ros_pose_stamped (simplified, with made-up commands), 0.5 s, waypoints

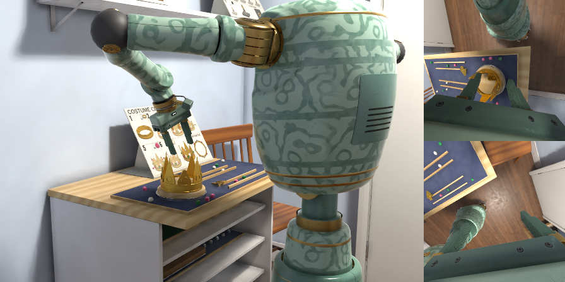R 351 -447 370, 0 0 -100, 0 -100 0, 110. L 345 217 202, -2 -38 -92, 5 92 -38, 56. Base. Camera -701 1033 438, 73 -66 -17, -67 -74 0
right_pose: {position: {x: 0.3512, y: -0.4475, z: 0.3702}, orientation: {x: 1.000, y: 0.001, z: 0.000, w: 0.000}}
right_gripper: {position: 0.1100}
left_pose: {position: {x: 0.3453, y: 0.2170, z: 0.2016}, orientation: {x: -0.029, y: -0.980, z: 0.196, w: 0.005}}
left_gripper: {position: 0.0559}
base: {forward: 0.0000, left: 0.0000, turn_left: 0.000}

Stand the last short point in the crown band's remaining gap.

right_pose: {position: {x: 0.3511, y: -0.4474, z: 0.3703}, orientation: {x: 1.000, y: 0.001, z: 0.000, w: 0.001}}
left_pose: {position: {x: 0.3451, y: 0.2171, z: 0.2013}, orientation: {x: -0.029, y: -0.980, z: 0.197, w: 0.005}}
base: {forward: 0.0262, left: -0.0416, turn_left: -0.062}
